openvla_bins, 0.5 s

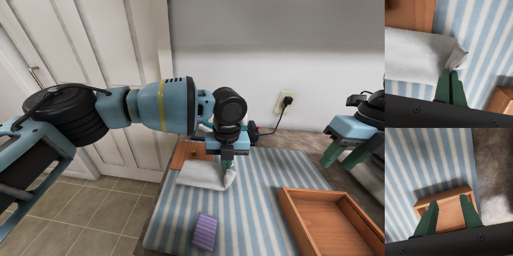R 359 87 319, 1 82 58, 99 8 -13, 38. L 106 121 404, 14 83 55, 98 -3 -21, 2. Base. Head 8 35. Camera 1272, 0 -82 -58

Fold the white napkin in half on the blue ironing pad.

128 128 128 128 128 128 88 71 112 130 120 155 90 10 128 128 128 128 128
